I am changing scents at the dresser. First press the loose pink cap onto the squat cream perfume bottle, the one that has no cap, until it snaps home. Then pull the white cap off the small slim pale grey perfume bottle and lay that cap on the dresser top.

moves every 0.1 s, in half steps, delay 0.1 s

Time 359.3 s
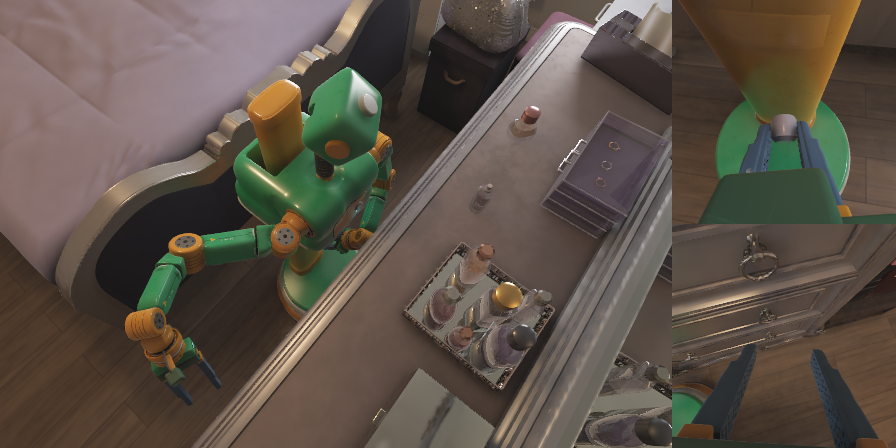C563 R428734271526587458414500449054e417707342 L489835405445579527544500590024e537772433

R503458501e500460500 L501460502e500458500
R501460502e500460500 L500462500e499458498
R501456502e500458500 L500458500e499458498
R501456502e500458500 L503458501e500458500
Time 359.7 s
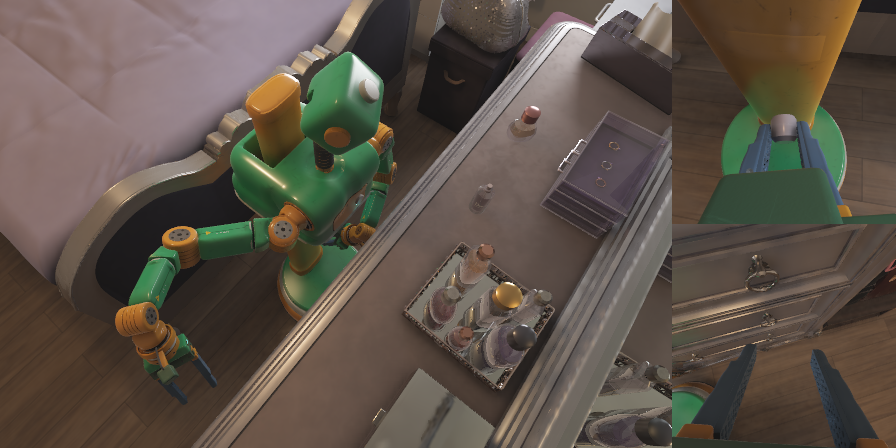C563 R428724271526587458414500449054e417696342 L488825405445579527544500590024e537761433

R503458501e500458500 L503458501e500458500
R503460501e500460500 L500460500e499458498
R501456502e500458500 L500458500e499458498
R501456502e500458500 L501458502e500458500
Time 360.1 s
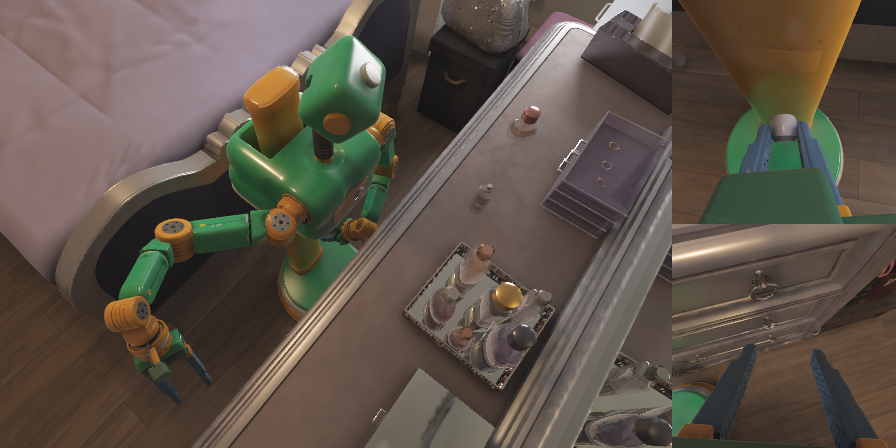C563 R429716271526587458414500449054e417689342 L489817405445579527544500590024e537754433

R503460501e500460500 L501460502e500458500
R503458501e500460500 L501458502e500458500
R501458502e500458500 L500458500e499458498
R501458502e500458500 L500458500e499458498
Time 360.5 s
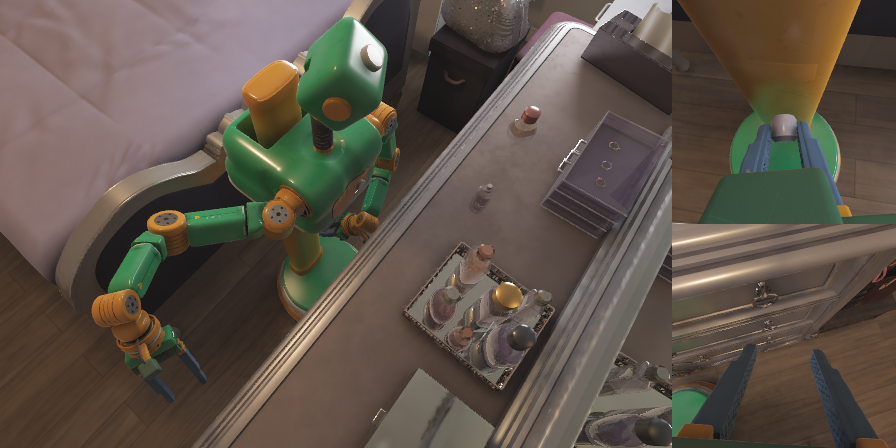C563 R428707271526587457414500449054e417680342 L489808405445579527544500590024e537745434

R503456501e499458498 L500458500e499458498
R503456501e501458497 L503458501e500458500
R501458502e500458500 L503458501e500458500
R501458502e500458500 L501460502e500458500
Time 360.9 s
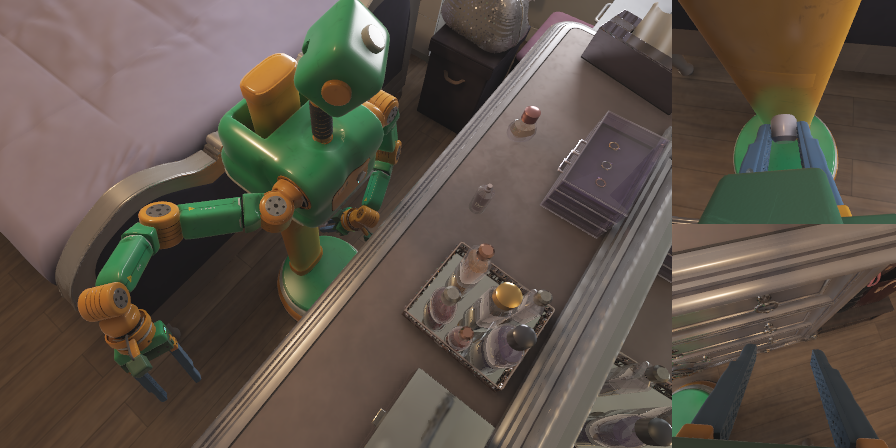C563 R429698271526587458414500448054e417671342 L489799405445579527544500590024e537736433

R503456501e499458498 L501458502e500458500
R503458501e499460498 L500460500e499458498
R501458502e500458500 L500458500e499458498
R501456502e500458500 L501456502e500458500
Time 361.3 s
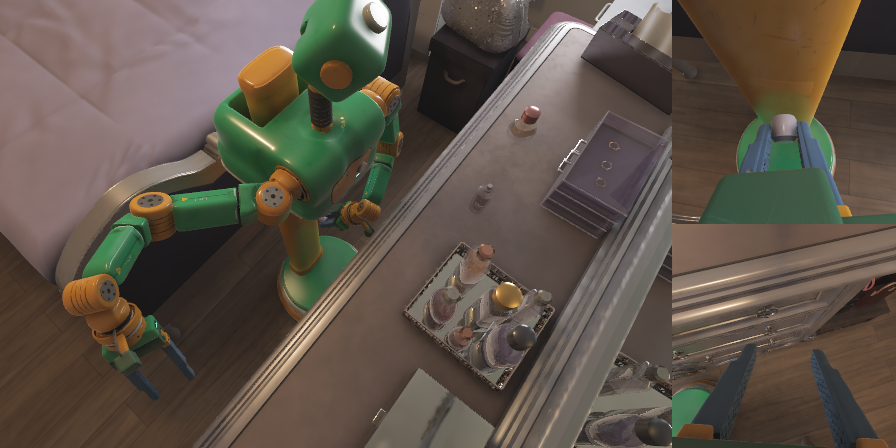C563 R429689271526587458414500448054e417662342 L488790405445579527544500590024e537727433

R503458501e500458500 L503458501e500458500
R503458501e500460500 L503460501e499458498
R501460502e500460500 L500460500e499458498
R501464502e500462500 L501464502e497458499
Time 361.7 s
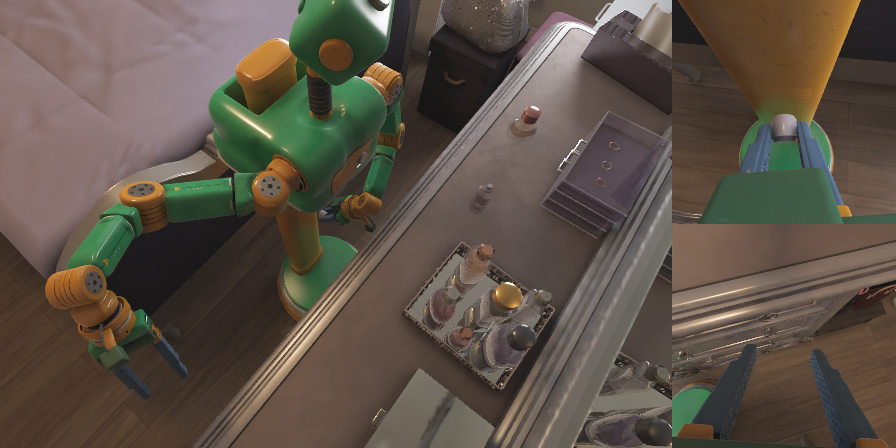C563 R428680271526587457414500449054e417653342 L489781405445579527544500590024e537718433

R503468501e499464503 L501470502e496460497
R503474501e498470501 L501476502e498468496
R503482501e500480500 L502482499e499480498
R501488502e500490500 L502488499e499490498
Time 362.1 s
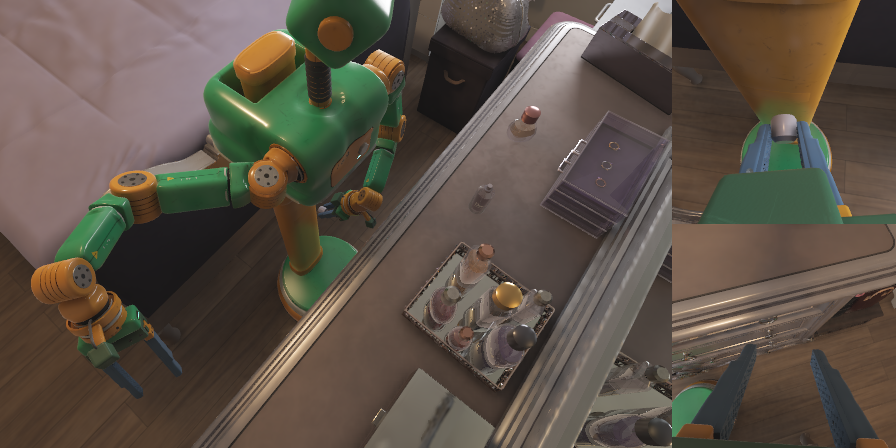C563 R428674271526587457414500449054e417645342 L489775405445579528544500590024e537710433

hold
hold
L502498504
L511492521497506504500
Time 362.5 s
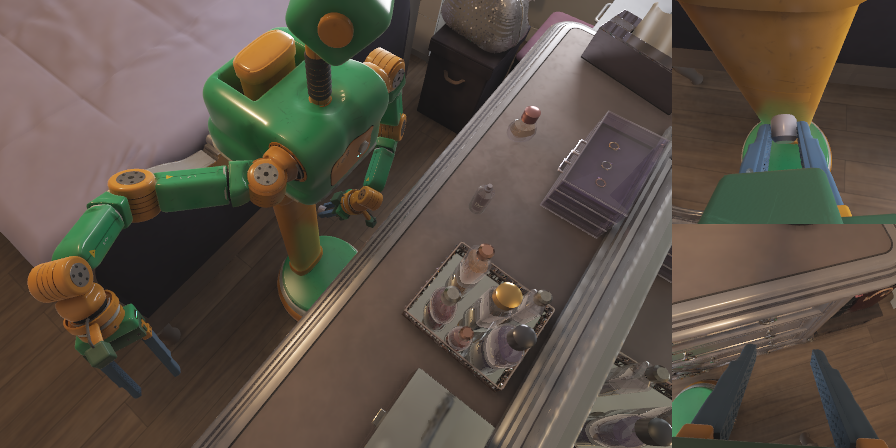C563 R428673271526587457414500449054e417644342 L489774405445579527544500590024e537709433

L521484546496512506500
L534474572495520512500
R504498503 L543466590494524514500
L548460599495528516500
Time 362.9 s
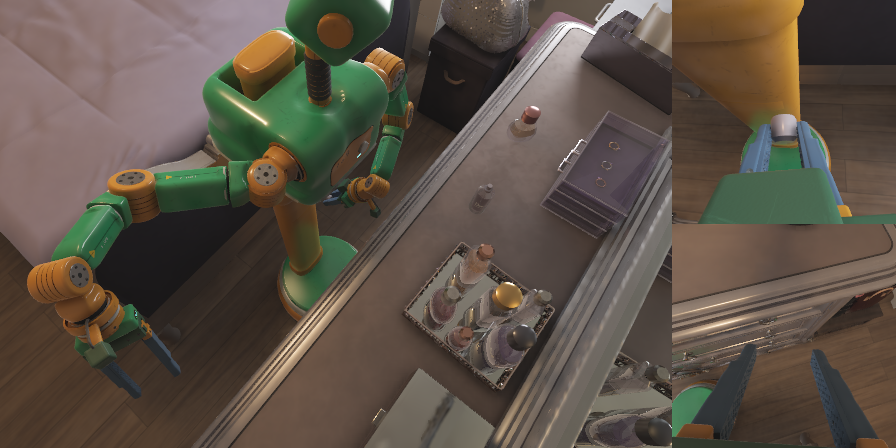C563 R428673271526587458414500448054e417644342 L495769418443577530555507583024e544703444

L550456600496528515500
L553452596496528515500
L556450593496528515500
L558446589496528513500
